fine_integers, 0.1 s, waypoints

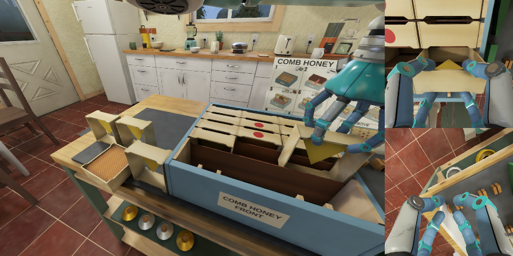R 317 -424 213, 2 -2 -100, 92 38 1, 22, tips 0 -18 123, 18 0 123, 0 18 123, -18 0 123. L 464 -82 196, -2 0 -100, 78 -63 -1, 56, tips 0 34 123, 34 0 123, 0 -35 123, -34 0 123. Base. Head 28 34. Camera 154 42 357, 73 39 -56, 48 -88 0
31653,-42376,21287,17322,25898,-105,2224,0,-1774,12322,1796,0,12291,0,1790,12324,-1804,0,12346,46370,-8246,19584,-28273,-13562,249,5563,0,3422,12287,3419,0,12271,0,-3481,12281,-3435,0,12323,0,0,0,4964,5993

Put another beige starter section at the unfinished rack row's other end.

31650,-42343,21289,17304,25883,-264,2206,0,-1846,12281,1862,0,12276,0,1781,12328,-1795,0,12354,46415,-8239,16106,-28391,-13615,-111,4060,0,3288,12273,3113,0,12292,0,-3246,12228,-3121,0,12313,74,2,0,5075,5993
